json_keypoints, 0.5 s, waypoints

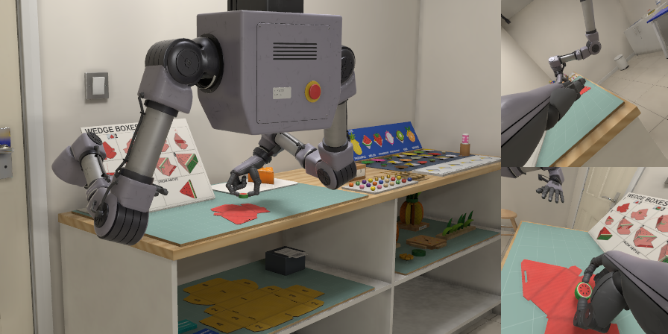R 459 -264 853, -21 18 -96, 50 87 5, 14, tips 16 27 108, 23 66 109, 5 45 63, -12 43 55, -28 40 51. L 354 164 877, 0 -34 -94, -1 94 -34, 29, tips 56 -104 74, 30 -143 97, 5 -153 102, -20 -145 98, -44 -122 85. Base. Camera -1188 952 1297, 79 -59 -17, -60 -80 0
{"right": {"points": [484.7, -285.8, 967.8, 450.8, -278.8, 851.7, 467.6, -249.4, 853.5], "thumb": [15.7, 26.5, 108.0], "index": [22.6, 66.0, 109.4], "middle": [5.0, 44.9, 63.0], "ring": [-11.8, 42.9, 55.3], "little": [-27.7, 39.9, 50.7]}, "left": {"points": [353.7, 204.9, 990.3, 353.9, 187.2, 869.1, 354.2, 140.9, 885.9], "thumb": [55.7, -103.7, 74.2], "index": [30.2, -142.8, 97.1], "middle": [5.0, -153.1, 101.7], "ring": [-20.1, -144.7, 97.6], "little": [-44.3, -122.4, 85.4]}, "base": [0.0, 0.0, 0.000]}

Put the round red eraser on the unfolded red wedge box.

{"right": {"points": [484.5, -282.9, 954.3, 453.8, -269.9, 838.6, 463.7, -252.5, 839.7], "thumb": [16.8, 31.6, 106.2], "index": [22.7, 61.4, 107.8], "middle": [5.0, 44.9, 62.9], "ring": [-11.7, 43.0, 55.2], "little": [-27.5, 40.0, 50.6]}, "left": {"points": [353.9, 204.9, 990.1, 354.1, 187.1, 868.9, 354.4, 140.8, 885.6], "index": [30.3, -142.6, 97.0], "middle": [5.0, -154.0, 101.1], "ring": [-20.1, -144.5, 98.1], "little": [-44.4, -122.4, 85.4]}}
